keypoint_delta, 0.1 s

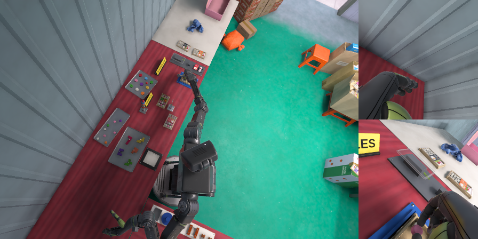R 289 1730 1029, -10 99 6, 6 -5 100, 4, tips 18 33 106, 18 60 108, 7 44 68, -10 41 61, -21 40 55. L -198 1336 -131, -90 18 39, 29 -42 86, 96, tips 15 12 123, 21 -106 124, 4 -106 125, -13 -107 122, -28 -104 102. Base. Camera 1761, 13 93 33, 99 -14 0

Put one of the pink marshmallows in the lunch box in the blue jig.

R499500499500501505499501496t500502499i500498499m500500501r500500500l500500500 L500500500500500500500500500
